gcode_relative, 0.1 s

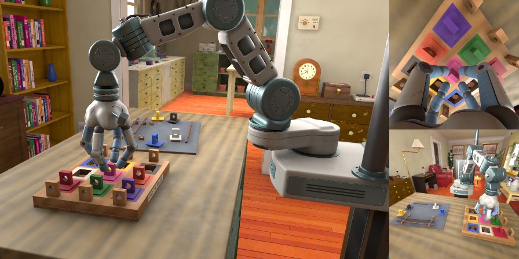R 583 278 73, 0 0 -100, 100 2 0, 36, tips 0 -28 157, 27 0 157, 0 27 157, -28 0 157. Base. Camera 230 978 396, 19 -94 -29, -98 -21 4

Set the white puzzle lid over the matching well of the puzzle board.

G91 G1 X-2.6 Y-11.0 Z9.4 A0.0 B0.0 C0.5 S37.7
M100 (thumb) 0.0 -0.4 1.0
